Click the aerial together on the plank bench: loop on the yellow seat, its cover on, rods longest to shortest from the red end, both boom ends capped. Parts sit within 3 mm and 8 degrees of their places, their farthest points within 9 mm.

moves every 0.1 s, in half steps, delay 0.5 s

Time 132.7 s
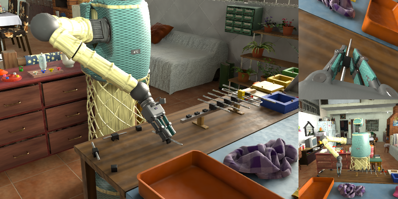C522 R517667565554565447430500429021e389558592

R559448559500504500500
R567452567500504500500
R570460568500506500500
R574466570500506500500
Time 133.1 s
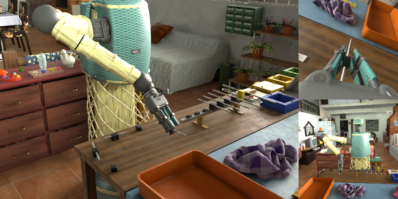C522 R521657569553565446429500430021e391550593

R575474573500506500500
R574480575500506500500e603480515
R573490572500504500500
R568498568500504500500
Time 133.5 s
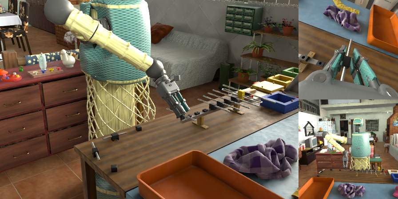C522 R536645584551565444426500433021e409540594

R559508559500504500500
R549516548500504500500
R534520532
R522518521
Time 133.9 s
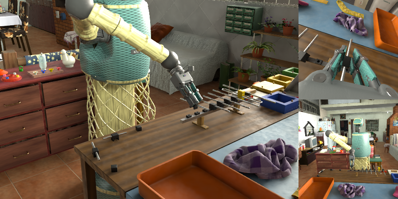C522 R553641601548566442423500436021e431536597

R510516511
R502512505
R502508501
hold
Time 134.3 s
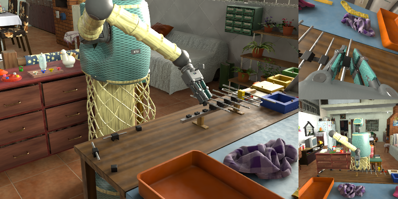C522 R563643611546566441421500438021e445538599

hold
hold
R497500501500502500500
hold
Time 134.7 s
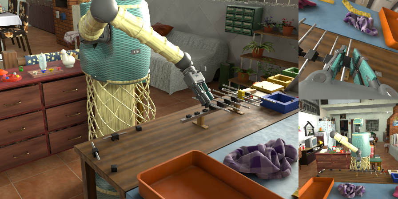C522 R565646613547566441421500438021e450541600

hold
hold
R502500501
R502504501
R500510500
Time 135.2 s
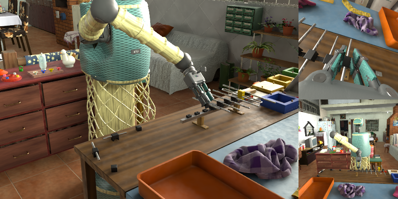C522 R565647613546566440421500439021e450541600

R499514502
R499516502
R499516502
R500514500
R500514500
R500512500
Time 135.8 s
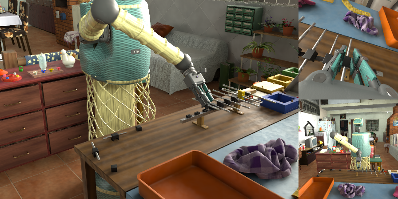C522 R565649613546566440421500439021e451543599

R500512500
R499510502
hold
hold
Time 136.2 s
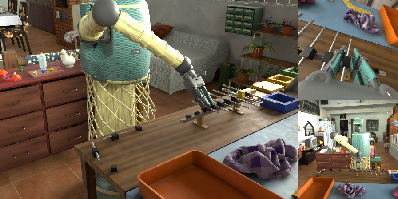C522 R565652613546566440421500439021e452545599

R500506500
R500502500
R502500501
R502496501
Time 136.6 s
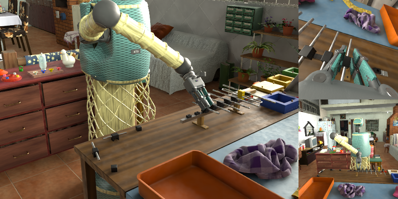C522 R565653613546566440421501439021e452546599

hold
hold
R500500500500500500500
hold
hold
hold
R502498501500500500521
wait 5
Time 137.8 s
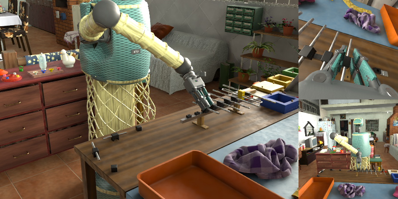C522 R565653613546566440421501439021e452546599

R499498502
hold
R497496501
R497490501
R495482502
R490476502
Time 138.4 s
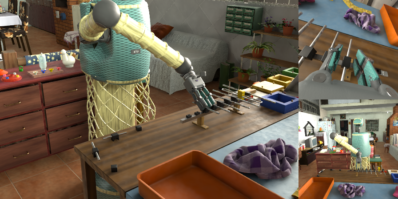C522 R565653613546566440421501439042e452546599

R480474496
R467474485
R453478477500502500500
R438484468500504500500
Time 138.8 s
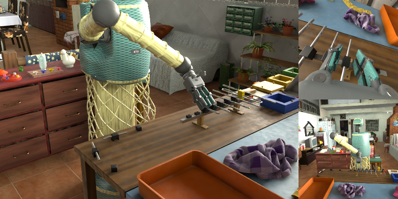C522 R564651613546566440421501439042e451544599

R425490458499506502500
R415496451499506502500
R412500448500506500500
R411502445500506500500
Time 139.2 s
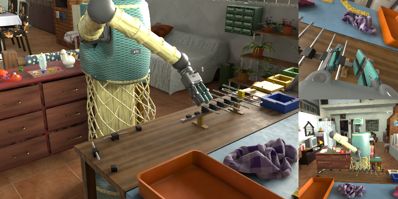C522 R559646611546566440421501439042e442540598

R410502447500506500500e402498498
R410504447500506500500
R410504447499506502500
R410506447499506502500
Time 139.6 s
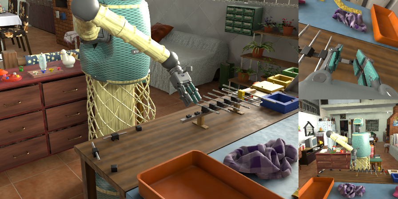C522 R541644601544566438418500442042e422539595

R410508447500506500500
R410508447500506500500
R409508449500506500500
R412506448500508500500
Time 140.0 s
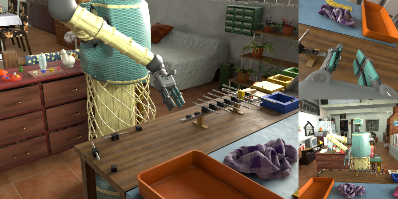C522 R524644591542565437416501445042e405539595

R412508448
R412510448501506503500
R410508447499508502500
R410510447500506500500
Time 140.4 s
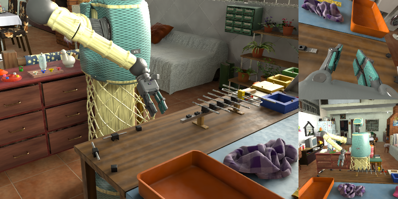C522 R501646577539566435414500449042e376543599

R411512449500506500500e419522539
R409514449500506500500
R414514448500506500500
R416516452499506502500
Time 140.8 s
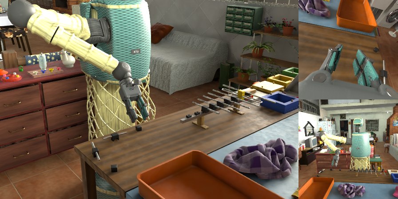C522 R481648565535566434411500453042e356548606

R423518457499506502500
R437518463500506500500
R451520472
R467520481
